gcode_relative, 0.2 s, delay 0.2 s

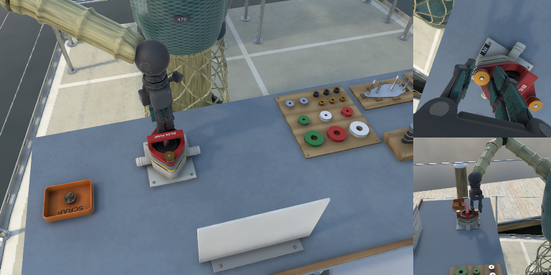R 628 -85 120, 0 0 -100, 93 36 0, 37. Base. Camera 1305 -17 879, -62 6 -78, 10 100 0

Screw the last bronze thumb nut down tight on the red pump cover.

G91 G1 X-10.5 Y-3.2 Z37.6 A0.1 B0.0 C8.3 S51.5
